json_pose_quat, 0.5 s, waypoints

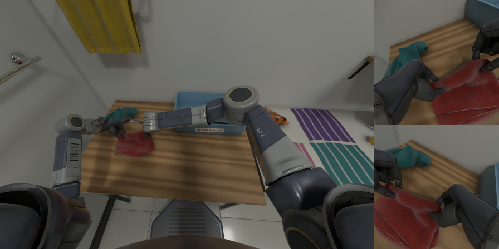R 476 218 57, -15 33 -93, 99 7 -13, 0, tips 16 36 123, 17 58 124, 7 45 63, -10 43 56, -22 42 51. L 474 345 49, -13 -34 -93, -99 2 13, 2, tips 15 -34 125, 16 -57 126, 7 -44 65, -10 -42 58, -21 -41 53. Base. Head 0 52. Camera 109 2 615, 61 0 -79, 0 -100 0
{"right": {"position": [0.476, 0.218, 0.057], "rotation": [0.171, -0.677, -0.712, -0.069], "gripper": 0.000, "thumb": [0.016, 0.036, 0.123], "index": [0.017, 0.058, 0.124], "middle": [0.007, 0.045, 0.063], "ring": [-0.010, 0.043, 0.056], "little": [-0.022, 0.042, 0.051]}, "left": {"position": [0.474, 0.345, 0.049], "rotation": [0.172, 0.694, -0.695, 0.075], "gripper": 0.002, "thumb": [0.015, -0.034, 0.125], "index": [0.016, -0.057, 0.126], "middle": [0.007, -0.044, 0.065], "ring": [-0.010, -0.042, 0.058], "little": [-0.021, -0.041, 0.053]}, "base": [0.000, 0.000, 0.000], "head": [0.000, 0.908]}

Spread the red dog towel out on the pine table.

{"right": {"position": [0.493, 0.218, 0.040], "rotation": [0.184, -0.675, -0.712, -0.059], "thumb": [0.016, 0.045, 0.120], "index": [0.018, 0.049, 0.121], "little": [-0.021, 0.041, 0.051]}, "left": {"position": [0.491, 0.345, 0.032], "rotation": [0.181, 0.692, -0.696, 0.064], "gripper": 0.000, "thumb": [0.016, -0.044, 0.122], "index": [0.017, -0.048, 0.123], "middle": [0.007, -0.045, 0.065]}}
